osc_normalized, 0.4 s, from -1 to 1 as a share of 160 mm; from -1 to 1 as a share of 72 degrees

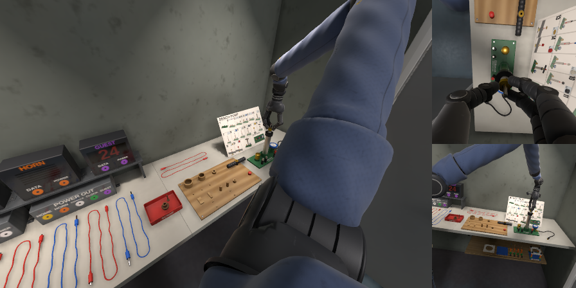R 283 -1031 242, 0 -1 -100, 93 -36 1, 14, tips 0 -21 177, 15 17 178, -15 15 178. Base. Head -57 33. Camera 100 -85 701, 45 -70 -55, -84 -54 0

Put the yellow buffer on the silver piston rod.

[0.007, -0.003, -0.041, 0.000, 0.000, 0.000, 1.00, 0.000, -0.019, 0.007, 0.000, 0.024, 0.012, 0.000, 0.012, 0.006, 0.000, 0.000, 0.000, 0.000, 0.000]
